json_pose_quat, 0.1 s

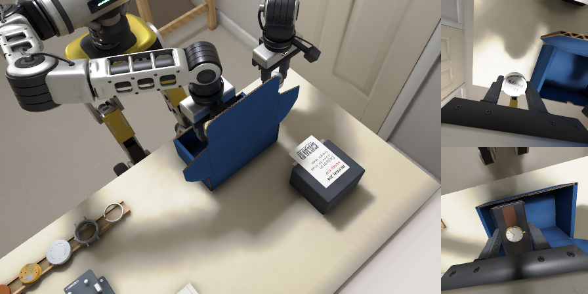R 483 -3 977, 0 0 -100, 0 100 0, 55. L 472 203 973, 0 0 -100, 0 -100 0, 45. Camera 887 -253 1682, -43 28 -86, 63 77 -6
{"right": {"position": [0.483, -0.003, 0.977], "rotation": [0.001, -0.001, -1.000, 0.002], "gripper": 0.055}, "left": {"position": [0.472, 0.203, 0.973], "rotation": [0.000, 1.000, -0.001, -0.002], "gripper": 0.045}}

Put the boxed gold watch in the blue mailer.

{"right": {"position": [0.485, -0.004, 0.972], "gripper": 0.045}, "left": {"gripper": 0.036}}
